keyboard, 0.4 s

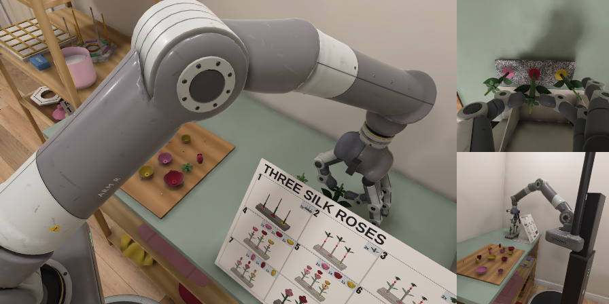R 280 605 430, -9 100 -2, 76 5 -65, 23, tips 0 -26 158, 30 100 174, 0 20 159, -30 101 173. Camera 764, 2 74 67, 100 -3 0

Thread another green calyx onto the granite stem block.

> r1 z4 thumb 0 -5 0 middle 0 7 2 ring 0 0 -1
